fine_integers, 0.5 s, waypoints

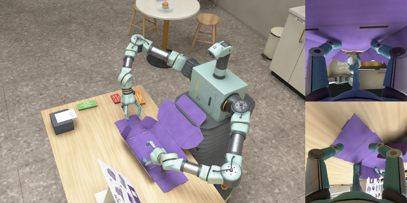R 449 -232 856, 5 35 -94, -23 92 33, 70, tips 0 -43 146, 37 22 146, -37 22 145. L 480 55 835, -4 -79 -61, 88 26 -39, 80, tips 0 48 146, 42 -24 146, -42 -24 146. Base. Camera 1046 907 2127, -41 -62 -67, -85 52 4
44888,-23190,85613,-3324,29906,5326,6972,0,-4262,14570,3730,2152,14570,-3703,2163,14534,48032,5508,83473,13046,21229,-10697,8027,0,4822,14624,4181,-2389,14627,-4172,-2380,14618,0,0,0

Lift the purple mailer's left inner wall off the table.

46465,-25338,84426,-81,31191,3792,6958,0,-4234,14575,3716,2151,14579,-3687,2107,14544,47897,5536,82489,13097,21260,-10667,9059,0,5175,14672,5611,-1725,14625,-4209,-2390,14621,1,-11,0
